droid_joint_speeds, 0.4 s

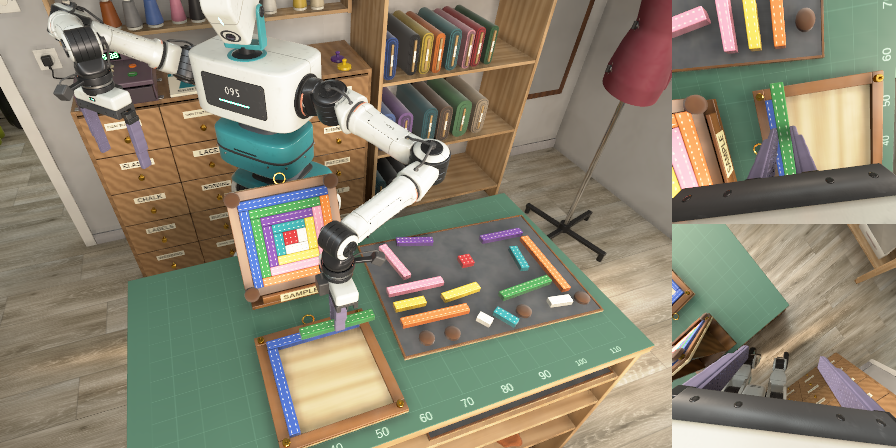R joints 126 29 -99 94 -59 97 -116, 424 -116 344, 0 0 -100, 0 -100 0, 128. L joints 67 76 -73 94 -95 85 -25, 427 466 79, 0 -1 -100, 68 74 -1, 23. Torso joints 392. Base. Camera 962 762 939, -64 -36 -68, -49 87 0

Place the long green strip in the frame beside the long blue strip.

[0.01, -0.01, 0.01, -0.01, 0.01, 0.01, 0.00, 0.00, 0.10, -0.35, -0.12, -0.28, -0.06, -0.02, 0.09, 1.00, -0.007, 0.000, 0.000, 0.000]
